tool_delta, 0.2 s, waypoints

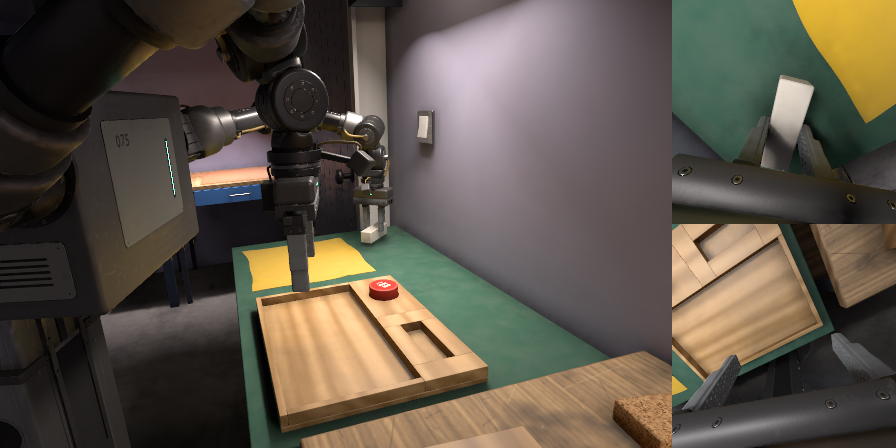R -54 196 515, 0 100 0, 0 0 -100, 110. L 95 349 1192, 0 100 0, -85 0 53, 35. Base. Camera 393, -2 27 96, 100 6 0

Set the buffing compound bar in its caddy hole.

R499501500500500500500 L500500460500500501490 B500500500
